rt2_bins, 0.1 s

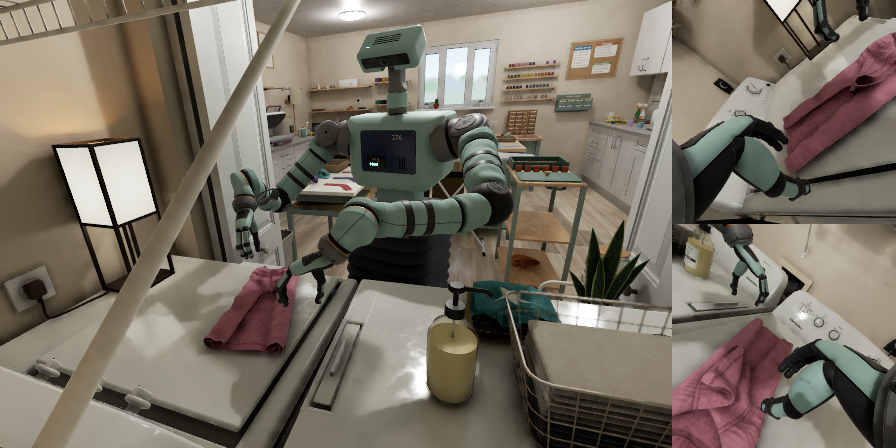R 509 -178 113, 3 24 -97, 89 43 13, 40, tips 12 13 105, 17 65 105, 3 66 105. L 599 66 97, 10 -11 -99, -67 73 -14, 53, tips 13 -7 104, 18 -72 105, 4 -72 105. Base. Camera 1015 464 470, -76 -55 -35, -57 82 -6

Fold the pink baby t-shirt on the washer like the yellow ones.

0 127 130 127 124 128 128 139 128 130 128 128 126 128 128 126 128 129 126 127 128 128 128 103 128 125 128 128 131 128 128 130 128 128 128 128
